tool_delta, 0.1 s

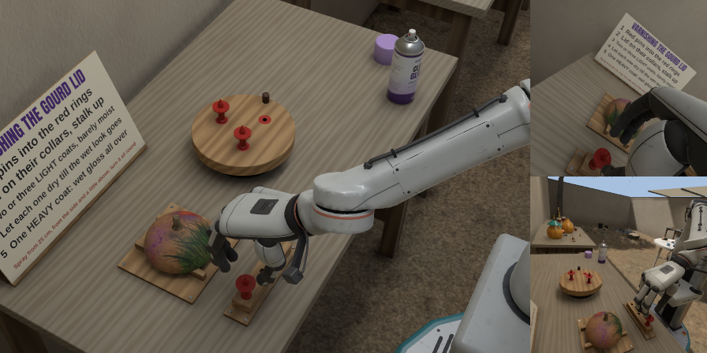R -34 1008 701, -7 100 5, -87 -8 49, 46, tips 21 33 176, 34 100 178, 9 101 178, -14 57 94, -30 55 85. Base. Camera 1920, 0 74 67, 100 0 0

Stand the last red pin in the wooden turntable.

R501499505500500500499t500500500r500500500l500500500 B500500500
